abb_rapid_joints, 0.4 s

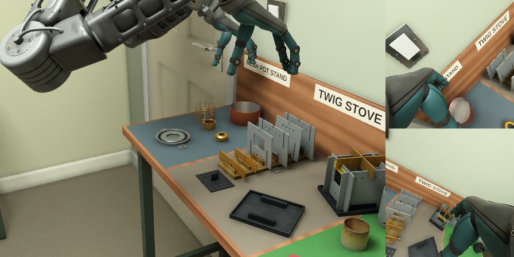R joints -40 32 56 141 62 -82 -2, 301 -466 325, 0 0 -100, 100 0 0, 96, tips 15 -12 123, 21 106 124, 4 106 125, -13 107 122. L joints 12 4 -55 118 -18 -99 50, 386 -45 216, 0 0 -100, -100 0 0, 96, tips 15 12 123, 21 -106 124, 4 -106 125, -13 -107 122. Torso joints 711. Base. Camera -11 -1237 571, 20 89 -42, 98 -22 0
T_ROB_R: MoveAbsJ [-40.3,31.6,55.9,140.9,61.9,-82.0,-2.2], vmax, fine, tool0;
T_ROB_R: g_MoveTo 96.0;
T_ROB_R: Set_thumb [15.0,-12.0,123.1];
T_ROB_R: Set_index [21.1,105.6,124.2];
T_ROB_R: Set_middle [4.0,106.3,125.3];
T_ROB_R: Set_ring [-12.5,106.7,121.6];
T_ROB_L: MoveAbsJ [12.1,4.3,-55.4,117.7,-18.3,-99.4,50.4], vmax, fine, tool0;
T_ROB_L: g_MoveTo 96.0;
T_ROB_L: Set_thumb [15.0,12.0,123.1];
T_ROB_L: Set_index [21.1,-105.7,124.2];
T_ROB_L: Set_middle [4.0,-106.2,125.3];
T_ROB_L: Set_ring [-12.5,-106.9,121.5];
Set_torso [710.7];
Set_base [0.0,0.0,0.0];

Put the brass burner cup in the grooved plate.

T_ROB_R: MoveAbsJ [-40.3,31.7,55.9,141.0,61.8,-82.0,-2.1], vmax, fine, tool0;
T_ROB_L: MoveAbsJ [12.0,4.3,-55.4,117.8,-18.2,-99.3,50.4], vmax, fine, tool0;
T_ROB_L: Set_middle [4.0,-105.2,125.3];
Set_base [-0.5,2.1,0.1];
